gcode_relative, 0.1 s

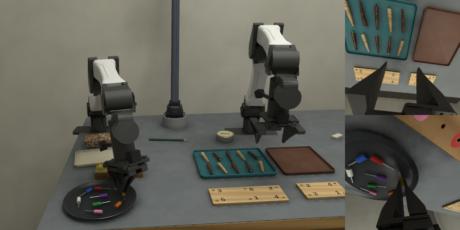R 543 -122 18, 21 15 -97, -73 68 -5, 9. L 397 296 109, -3 0 -100, -7 100 0, 75. Camera 1370 57 517, -94 -5 -33, -5 100 -1

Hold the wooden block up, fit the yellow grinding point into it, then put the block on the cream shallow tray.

T1 G91 G1 X0.0 Y0.0 Z0.0 A0.0 B0.0 C0.0 S0.0
